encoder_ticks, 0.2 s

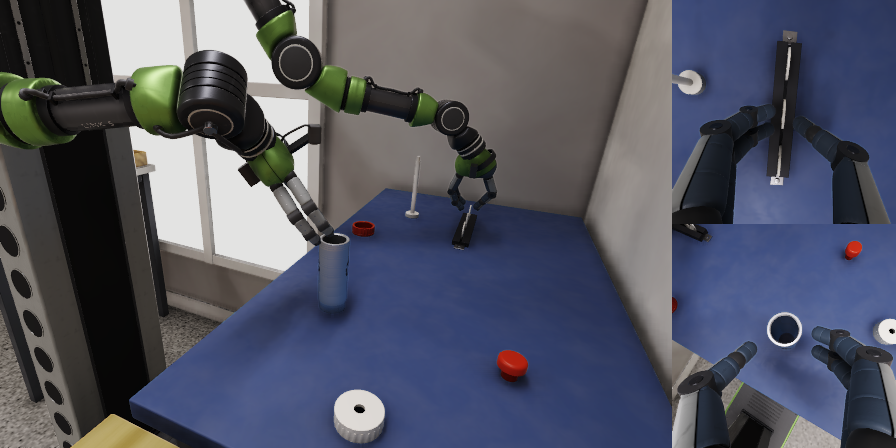R joints -23 -8 105 47 -77 63, 451 39 153, 47 32 -82, 57 -82 0, 60, tips 0 -39 145, 12 38 147, -12 38 147. L joints 26 25 55 1 -36 149, 619 527 76, -2 34 -94, 100 5 0, 19, tips 0 19 145, 12 -18 147, -12 -18 147. Torso joints 816. Base. Camera 715 -444 366, -40 84 -37, 90 44 4
1787,1956,3247,2585,1167,2763,60,0,-39,145,12,38,147,-12,38,147,2340,2329,2678,2057,1638,3745,19,0,19,145,12,-18,147,-12,-18,147,816,0,0,2048

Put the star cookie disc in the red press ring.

1787,1956,3247,2585,1168,2763,61,0,-40,145,12,39,147,-12,39,147,2339,2353,2584,2058,1709,3744,10,0,15,145,12,-13,147,-12,-13,147,816,0,0,2048
